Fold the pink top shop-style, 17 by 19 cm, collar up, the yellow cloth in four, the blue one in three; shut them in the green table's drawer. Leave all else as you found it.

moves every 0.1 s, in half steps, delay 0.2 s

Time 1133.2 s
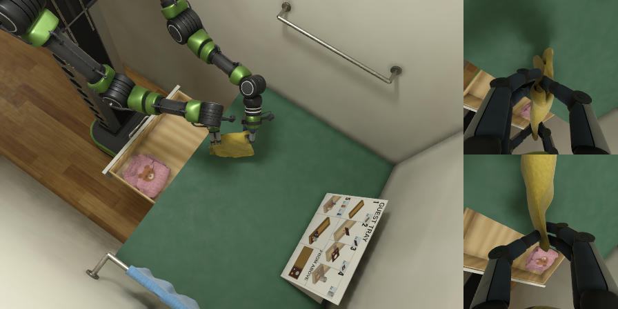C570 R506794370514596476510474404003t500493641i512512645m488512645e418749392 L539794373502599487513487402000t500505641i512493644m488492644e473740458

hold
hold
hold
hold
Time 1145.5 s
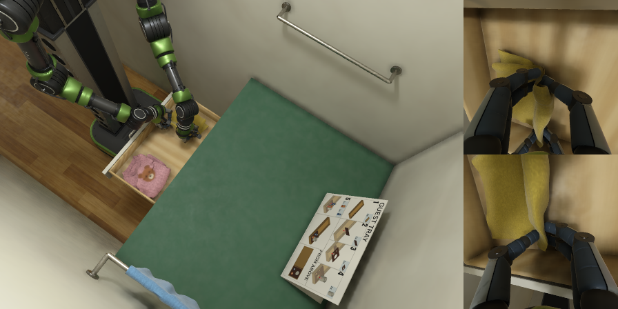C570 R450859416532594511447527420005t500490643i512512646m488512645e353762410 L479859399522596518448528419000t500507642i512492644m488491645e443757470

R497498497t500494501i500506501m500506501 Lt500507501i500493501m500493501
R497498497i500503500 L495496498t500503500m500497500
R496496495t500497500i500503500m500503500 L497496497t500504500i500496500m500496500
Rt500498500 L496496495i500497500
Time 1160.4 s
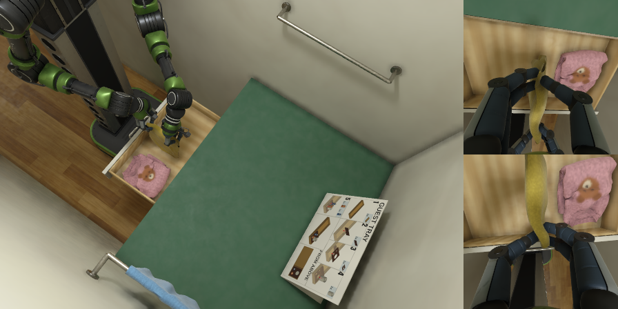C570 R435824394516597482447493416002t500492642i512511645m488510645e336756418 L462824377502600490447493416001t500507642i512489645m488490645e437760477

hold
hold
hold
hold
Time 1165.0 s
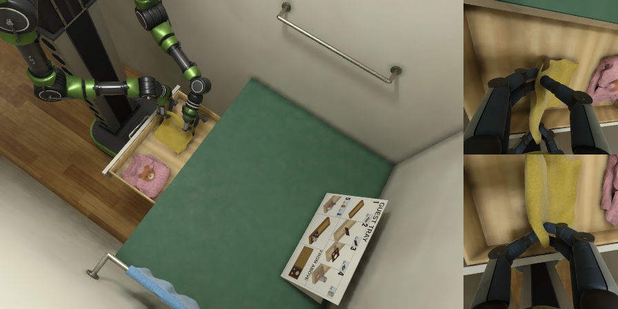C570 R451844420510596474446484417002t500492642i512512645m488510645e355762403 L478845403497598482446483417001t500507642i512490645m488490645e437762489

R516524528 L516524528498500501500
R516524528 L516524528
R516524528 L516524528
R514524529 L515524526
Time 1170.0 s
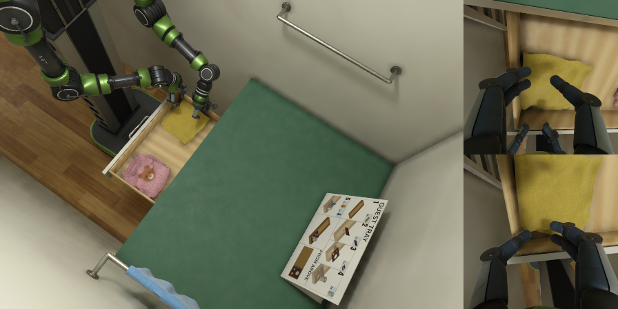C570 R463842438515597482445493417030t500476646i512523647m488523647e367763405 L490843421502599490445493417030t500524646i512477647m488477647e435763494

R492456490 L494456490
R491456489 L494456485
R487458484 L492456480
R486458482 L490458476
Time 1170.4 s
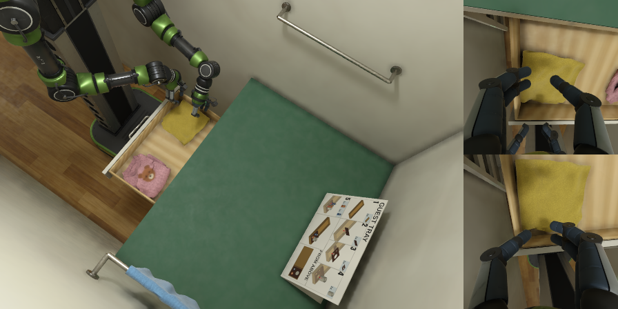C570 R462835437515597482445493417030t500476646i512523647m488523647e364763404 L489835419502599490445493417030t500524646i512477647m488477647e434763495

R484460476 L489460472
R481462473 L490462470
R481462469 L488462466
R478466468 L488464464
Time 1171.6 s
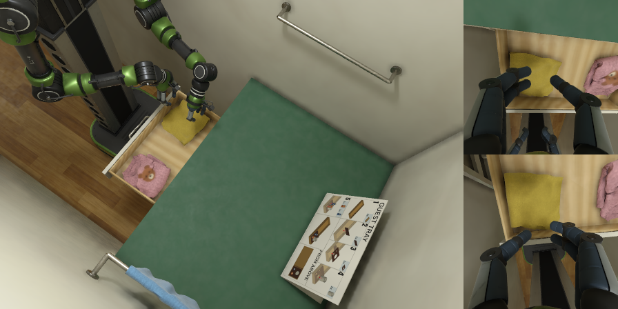C570 R455821426515597482445493417030t500476646i512523647m488523647e353762402 L485821407502600490445493417030t500524646i512477647m488477647e436762491

R497500499t500498500i500501500m500501500 L497500499t500501500
R497504497t500497500i500502500m500502500 L497502497i500499500m500499500
R494508491503500501500 L493506494502500499500
R493512488t500498500i500503500m500503500 L493508492t500501500
R490518485505502502500m500502500 L491510489504500498500i500499500m500499500
R488522481505502502500t500498500i500503500m500502500 L490512485504500498500t500501500i500499500m500499500
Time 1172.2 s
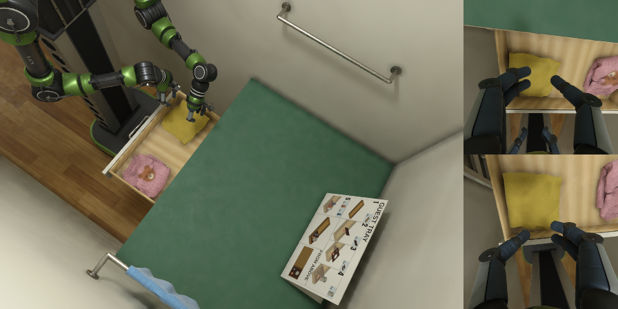C570 R455821426515597482445493417034t500474646i512524647m488524647e353762402 L485821406502600490445493416031t500525646i512476647m488476647e436762491

R486528477505502502500 L488514481506500498500t500501500m500499500
R484532476506502504500t500498500i500502500m500502500 L487518479t500501500i500499500m500499500
R483536474508502503500 L486518477506498500500m500499500
R483536474508500503500t500498500i500502500m500503500 L485518480506498500500t500501500i500499500m500499500
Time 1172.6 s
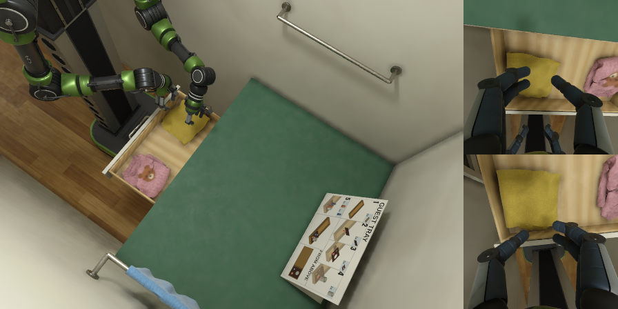C570 R453825423513598485445495417038t500472646i512527647m488527647e351761403 L484823404503600493445496416033t500526646i512475647m488475647e437762489

R486538476508500503500 L487518479
R486536477508502503500t500498500i500502500 L487518479506500498500
R487538479508502503500 L487518479506500498500
R488538481508502503500 L485518478506500498500
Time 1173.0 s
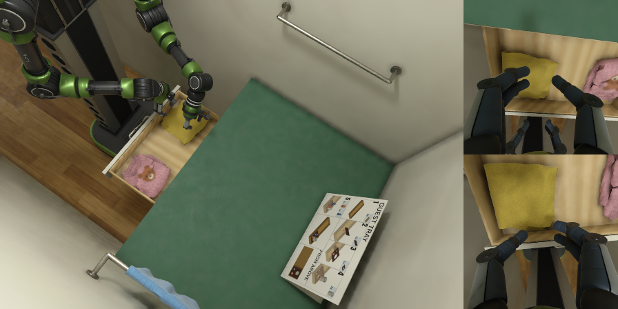C570 R451831418511599489444497417042t500470646i512529647m488529647e350761405 L482827400503600496446499416035t500527646i512474647m488474647e438762486

R489538483506502504500 L487518479506500500500
R489540483506502504500 L487518479
R490540485506502504500 L487518479504500500500
R490540487508502503500 L487518479504500498500
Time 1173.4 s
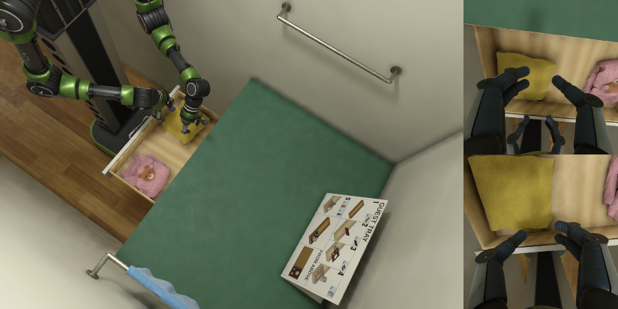C570 R449837415509599494444500417044t500469646i512530647m488530647e350761407 L480830396504600500446502416036t500527646i512474647m488474647e439761483

R493540488509502505500 L485518480506498498500
R494540490509500505500 L485518480506498498500
R495540493508500503500 L487518479506498498500
R496542495508502503500 L486518477506500498500
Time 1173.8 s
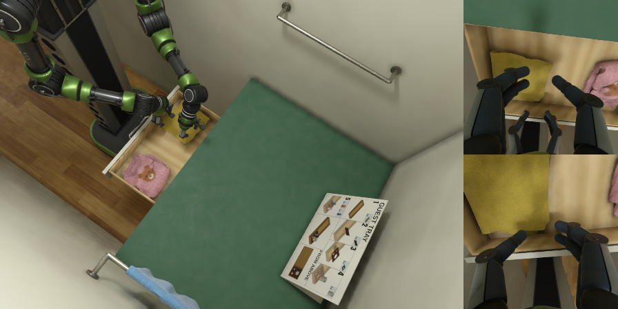C570 R447844413506600498443502418044t500469646i512530647m488530647e352762408 L478833393505600503446505416036t500527646i512474647m488474647e441760479

R497542497506502504500 L487518479
R499540498506502504500 L488516481504500500500
R497542499 L490514485504500500500
R498542501 L490510487
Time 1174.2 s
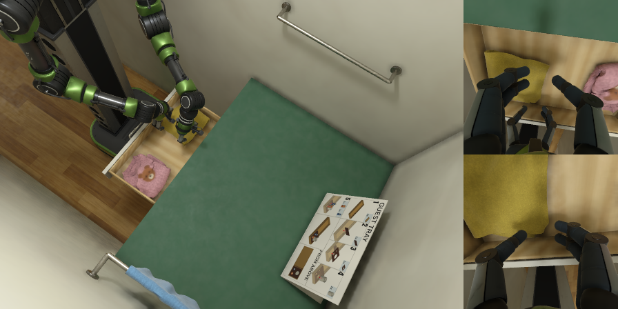C570 R447851411504600503442505419044t500469646i512530647m488530647e356762409 L476836389506600506447508416036t500527646i512474647m488474647e442758474

R498540501 L492508490502500499500
R498538501
R498532501
R500526500
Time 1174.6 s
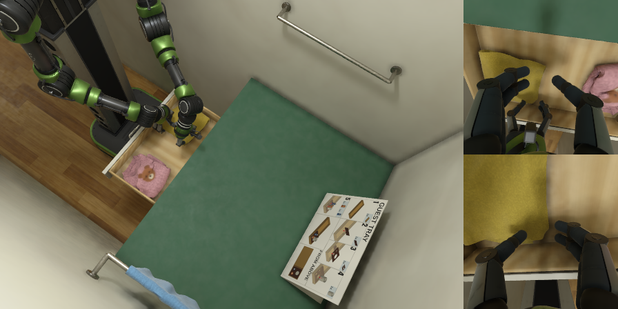C570 R447858411503600504442505419044t500469646i512530647m488530647e360763408 L474839387506599508447510416036t500527646i512474647m488474647e443757471

R501518502
R499512503
hold
hold
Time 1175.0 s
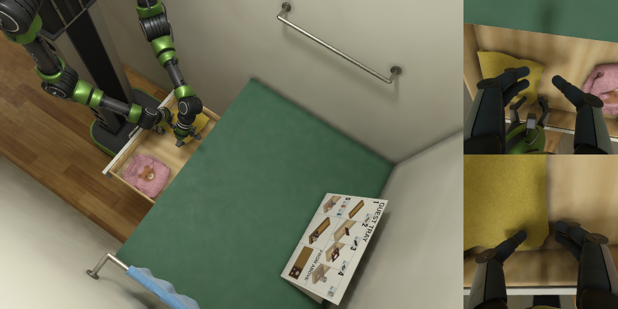C570 R447863411503600504442505419044t500469646i512530647m488530647e363763408 L474839386506599509447510416036t500527646i512474647m488474647e443757470

hold
Rt500501500i500499500m500499500
R501498502t500505499i500496499m500496499
R502498504t500503500i500497500m500497500
R502500504501500497500t500506499i500495499m500495499
R500500504t500502500i500497500m500497500
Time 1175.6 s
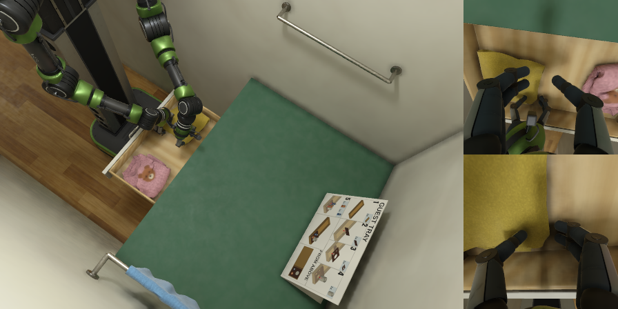C570 R446864411503600504442505419042t500470646i512529647m488529647e363763408 L474839386506599509447510416036t500527646i512474647m488474647e443757471

R500500504t500506498i500496499m500495499
Rt500502500i500498500m500498500
R500498504502500499500t500504499i500497499m500497499
R500498504t500511497i500491498m500492498
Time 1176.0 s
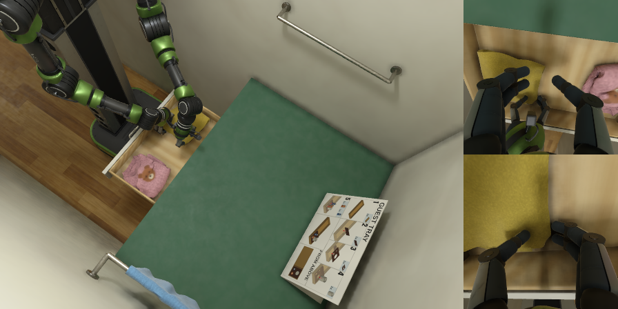C570 R447864412504600505442506419033t500475645i512525646m488524646e363763408 L474839386506599509447510416036t500527646i512474647m488474647e443757471

Rt500502501i500497501m500497501
R500500504502500499500t500498501i500501501m500501501
Rt500505499i500496499m500495499
R502500504t500517493i500486495m500486495
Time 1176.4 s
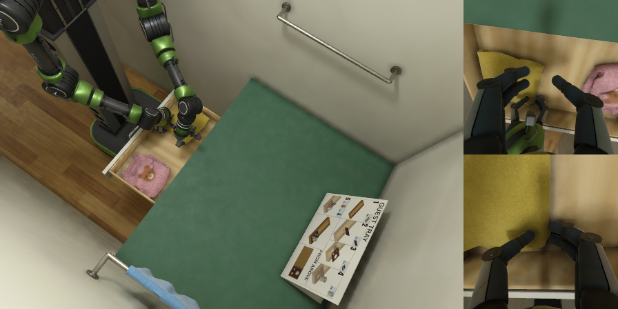C570 R447864412504600506442507419019t500483643i512519645m488519645e363763408 L474839386506599509447510416036t500527646i512474647m488474647e443757471

R502500504502500499500t500523489i500482493m500482493
Rt500518492i500485495m500485495
R500498504501500497500t500510496i500490497m500490497
R500498504503500497500t500508498i500492499m500492498
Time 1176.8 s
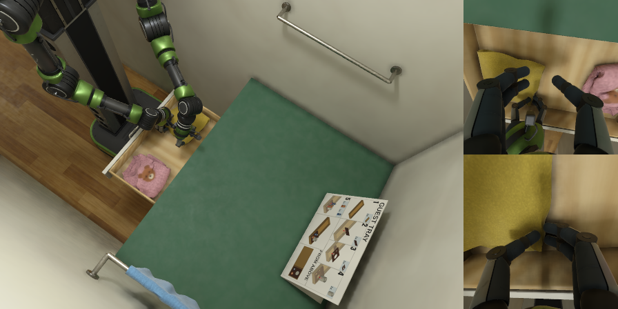C570 R447864413505600506442508419000t500495639i512509642m488509642e363763408 L474839386506599509447510416036t500527646i512474647m488474647e443757471

Rt500509497i500491498m500491497
R500500504504500498500t500510496i500491497m500490497
R500500504504500498500t500511495i500490496m500489496
R502500504503500497500
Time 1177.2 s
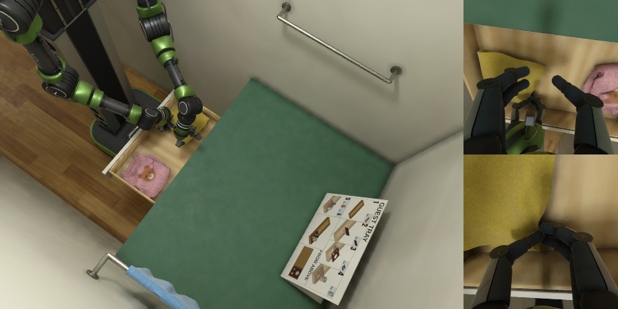C570 R447864413506600508442510419000t500496640i512507643m488508643e363763408 L474839386506599509447510416036t500527646i512474647m488474647e443757471

R501500502503500497500t500512494i500489495m500488495
R499500503505500496500t500513494i500488495m500487495
R499500503505500496500t500513493m500487494
Rt500514493i500487495m500486494
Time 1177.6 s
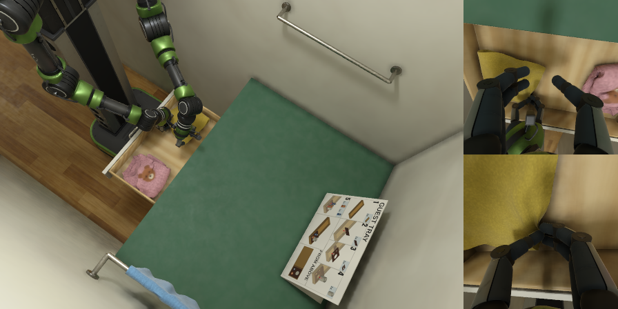C570 R448864414507599510442512419000t500496640i512507644m488507644e363763408 L474839386506599509447510416036t500527646i512474647m488474647e443757471

Ri500487494
hold
Ri500487494m500486493
Rt500515492
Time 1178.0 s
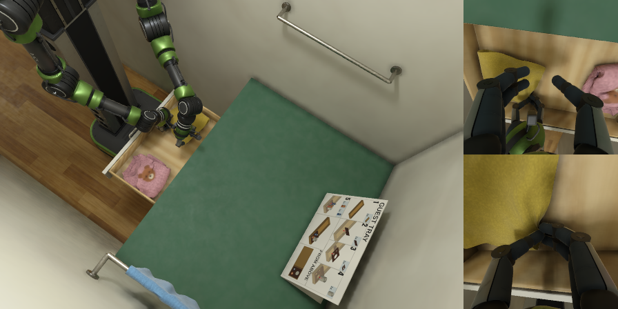C570 R448864414509599512442515420000t500497641i512507644m488507644e363763408 L474839386506599509447510416036t500527646i512474647m488474647e443757471

hold
Rm500485493
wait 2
R499496503
R502492504i500486494
R502484506
R505478507499500498500
R506472509i500486493
R506470510498500496500
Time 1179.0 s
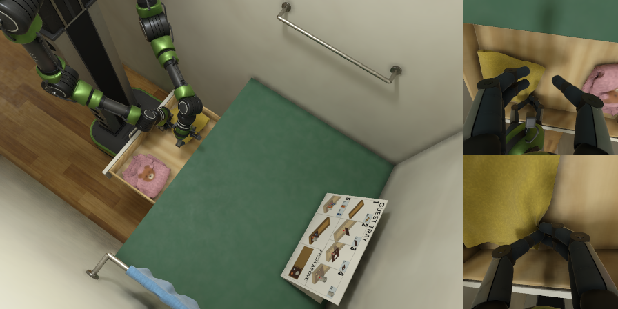C570 R448863414509599512442515420000t500497641i512506645m488507645e363763408 L474839386506599509447510416036t500527646i512474647m488474647e443757471

R507470512498500496500
R510470513498500496500
R510470513498500496500
R510472515
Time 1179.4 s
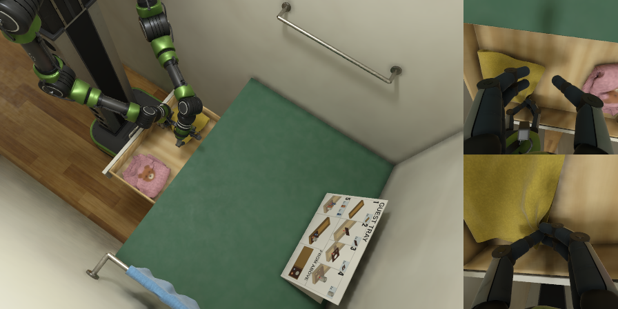C570 R449859415510599511442515420000t500497641i512506645m488507645e360763408 L474839386506599509447510416036t500527646i512474647m488474647e443757471

R511472517498500496500
R512472519
R513474521498500496500
R515476520
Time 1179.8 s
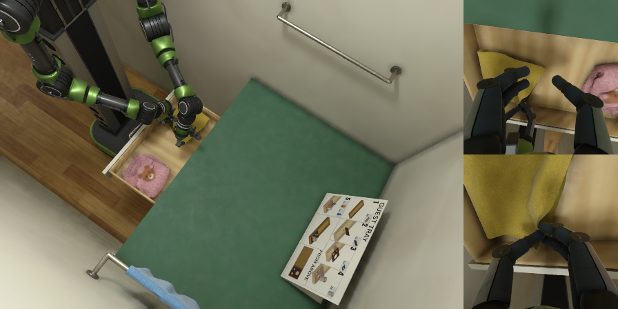C570 R451854418512599510443516419000t500497641i512506645m488507645e358763408 L474839386506599509447510416036t500527646i512474647m488474647e443757471

R515478520497500497500
R515480520
R511484517
R507490512499500498500
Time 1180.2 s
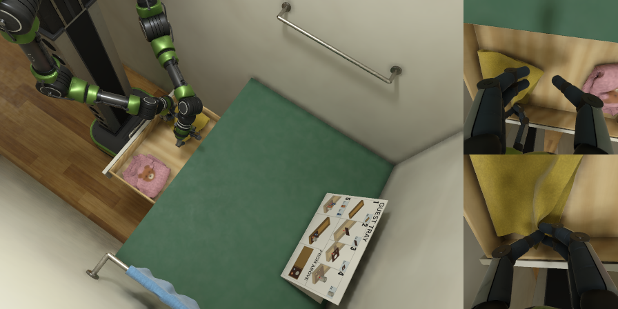C570 R454850421514599509443516419000t500497641i512506645m488507645e357762407 L474839386506599509447510416036t500527646i512474647m488474647e443757471

hold
hold
R499498503
hold
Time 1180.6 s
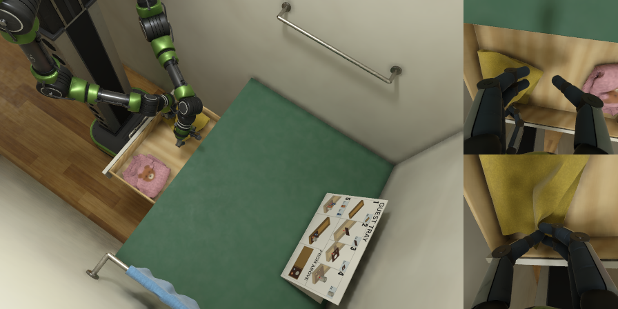C570 R455848423515599509443516419000t500497641i512506645m488507645e358762407 L474839386506599509447510416036t500527646i512474647m488474647e443757471

hold
R502498504
R504496505501500497500
R510492509
R514490514502500495500
R518488518504500494500
R519488520504500494500
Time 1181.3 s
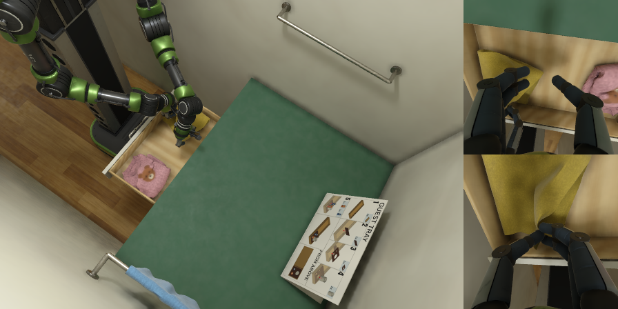C570 R456848423516598509443516419000t500497641i512506645m488507645e358762407 L474839386506599509447510416036t500527646i512474647m488474647e443757471

R521488520503500492500
R521486520505500491500
R521486520505500491500
R521486520505500491500
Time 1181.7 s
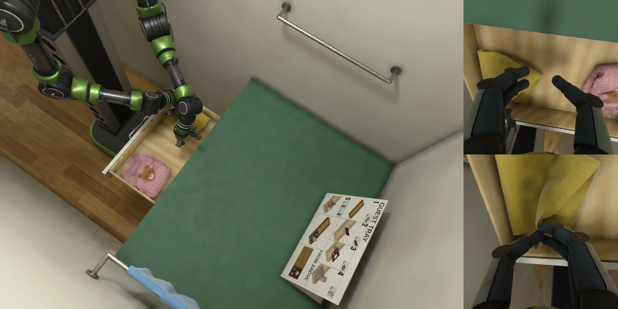C570 R459846426519598511444520420000t500497641i512506645m488507645e359763406 L474839386506599509447510416036t500527646i512474647m488474647e443757471

R521488520
R521488520504498494500
R521486520504500494500
R518488518505500491500
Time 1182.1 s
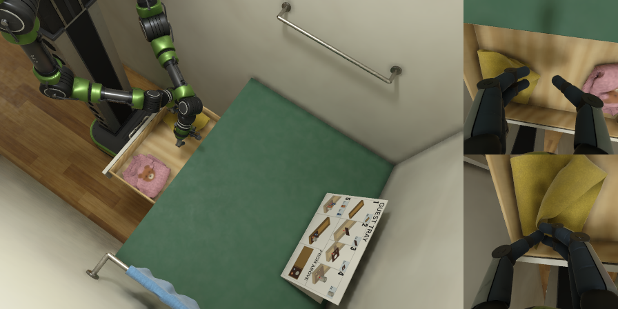C570 R463844429523596514445525420000t500497641i512506645m488507645e360763406 L474839386506599509447510416036t500527646i512474647m488474647e443757471

R515490516
R509494511
R505496507501500497500
hold
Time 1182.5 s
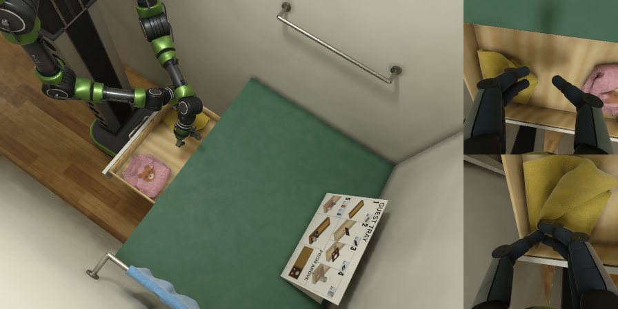C570 R467842432527595516446529421000t500497641i512506645m488507645e362763406 L474839386506599509447510416036t500527646i512474647m488474647e443757471

hold
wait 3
R497500499
R494502496501500502500
R492506490500500504500
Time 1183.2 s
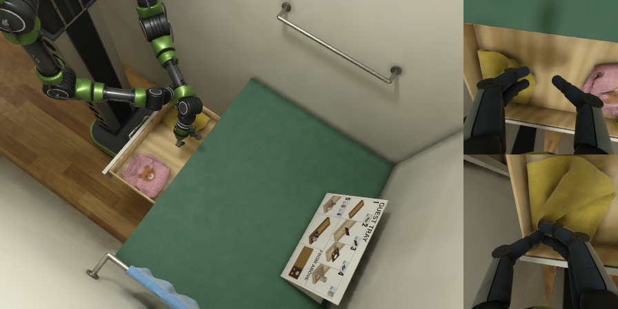C570 R467842433528595517446530421000t500497641i512506645m488507645e362763406 L474839386506599509447510416036t500527646i512474647m488474647e443757471

R488510487500498506500
R485512484500498506500
R484514483500500506500
R482516482500500506500
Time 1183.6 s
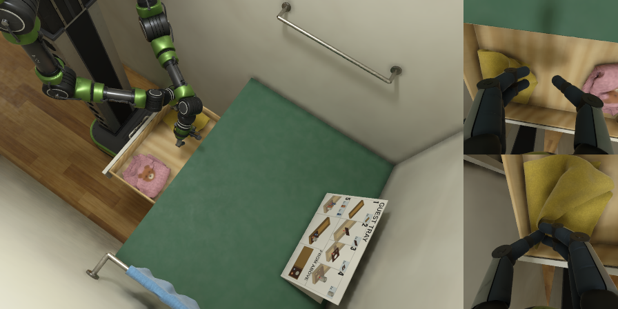C570 R466842431526595517446529421000t500497641i512506645m488507645e362763406 L474839386506599509447510416036t500527646i512474647m488474647e443757471

R482516482499500509500
R481518484
R481518484499500507500
R481522484498500505500
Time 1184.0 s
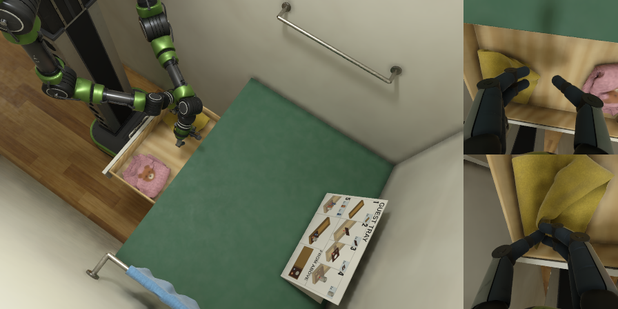C570 R464845428522596517445527421000t500497641i512506645m488507645e362763407 L474839386506599509447510416036t500527646i512474647m488474647e443757471

R481522486498500505500
R480522489
R478522489498500505500
R478524488
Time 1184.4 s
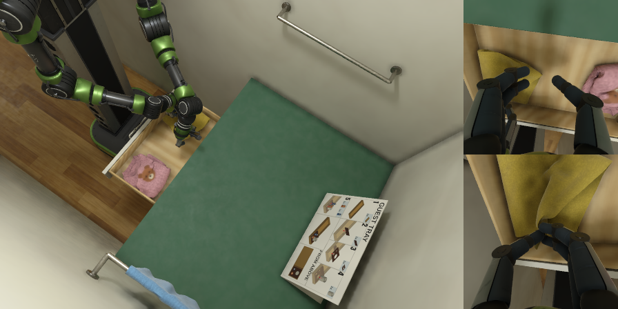C570 R461849426519597517444524421000t500497641i512506645m488507645e362763407 L474839386506599509447510416036t500527646i512474647m488474647e443757471

R478524488497500503500
R478524489497500503500
R480522489498500505500m500485493
R480522489498500505500
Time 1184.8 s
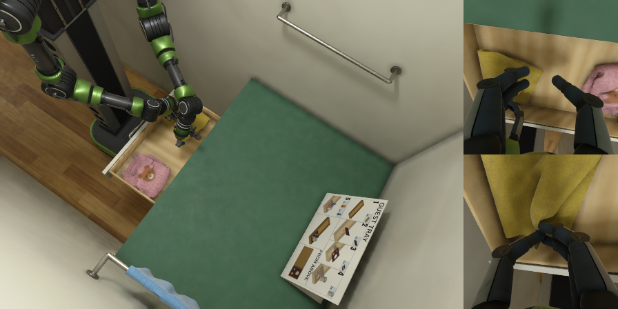C570 R457853423516597516444522420000t500497641i512506645m488507645e361763407 L474839386506599509447510416036t500527646i512474647m488474647e443757471

R479522487498500505500
R479522487496500506500t500516491
R480520489496500506500
R483520490496500506500
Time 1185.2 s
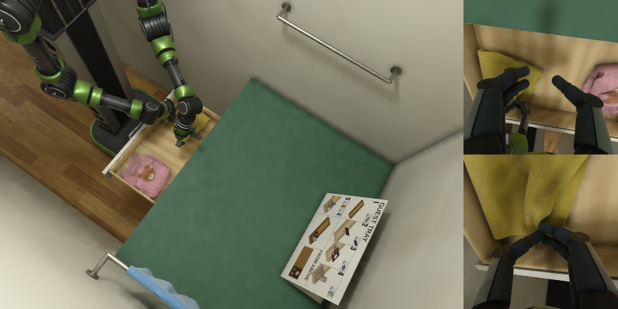C570 R454857421514598515443520420000t500497641i512506645m488507645e361763407 L474839386506599509447510416036t500527646i512474647m488474647e443757471

R484518492498500505500
R488514492
R491508495499500503500
R492506497
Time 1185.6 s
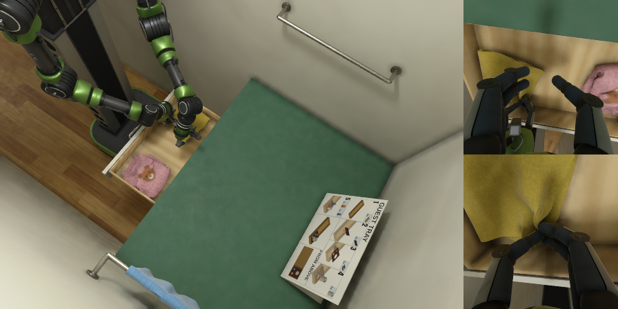C570 R451860419510599513443517420000t500497641i512506645m488507645e362763407 L474839386506599509447510416036t500527646i512474647m488474647e443757471

hold
hold
hold
hold
